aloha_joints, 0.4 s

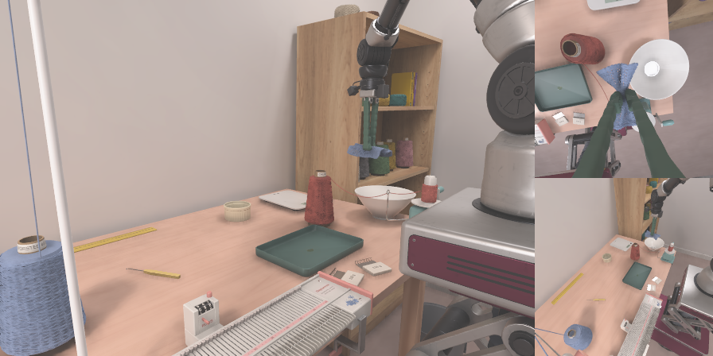R joints 31 31 -3 99 3 50 -36, 475 -286 249, -1 1 -100, 0 -100 -1, 4. Torso joints 215. Camera -29 629 361, 70 -68 -21, -70 -71 -1
[0.542, 0.546, -0.057, 1.726, 0.052, 0.874, -0.625, 0.04, 0.215]

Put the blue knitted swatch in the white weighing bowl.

[0.670, 0.693, -0.057, 1.552, 0.055, 0.895, -0.747, 0.00, 0.215]
